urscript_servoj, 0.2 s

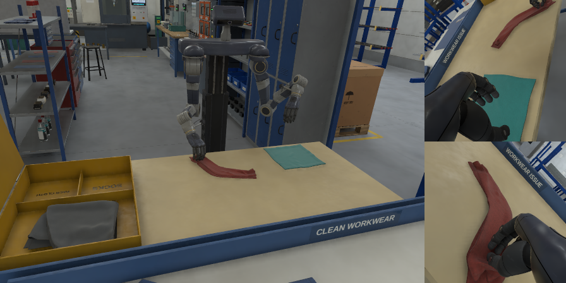R joints 13 -10 10 105 34 -63 -49, 413 -243 18, 13 4 -99, 93 34 14, 3, tips 15 39 123, 21 58 125, 4 57 125, -13 52 122, -28 54 109. L joints 78 22 -38 117 59 -115 -50, 343 312 181, 0 0 -100, -71 70 0, 50, tips 15 -14 124, 21 -79 125, 4 -79 125, -13 -80 121, -28 -82 110. Torso joints 631. Base. Camera 1884 -646 809, -87 28 -41, 29 96 4
servoj([0.2269, -0.1753, 0.1744, 1.8397, 0.5916, -1.1026, -0.8534]) # right
rq_move(246) # right
set_thumb([0.015, 0.039, 0.123]) # right
set_index([0.021, 0.058, 0.125]) # right
set_middle([0.004, 0.057, 0.125]) # right
set_ring([-0.013, 0.052, 0.122]) # right
set_little([-0.028, 0.054, 0.109]) # right
servoj([1.3584, 0.3890, -0.6623, 2.0479, 1.0211, -2.0092, -0.8701]) # left
rq_move(122) # left
set_thumb([0.015, -0.014, 0.124]) # left
set_index([0.021, -0.079, 0.125]) # left
set_middle([0.004, -0.079, 0.125]) # left
set_ring([-0.013, -0.080, 0.121]) # left
set_little([-0.028, -0.082, 0.110]) # left
set_torso([0.631])
set_base([0.000, 0.000, 0.0000])

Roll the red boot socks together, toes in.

servoj([0.2292, -0.2417, 0.1641, 1.8875, 0.5767, -1.0749, -0.8131]) # right
rq_move(236) # right
set_thumb([0.015, 0.035, 0.124]) # right
set_thumb([0.015, -0.015, 0.124]) # left
set_ring([-0.013, -0.080, 0.122]) # left
set_base([0.000, 0.000, -0.0001])
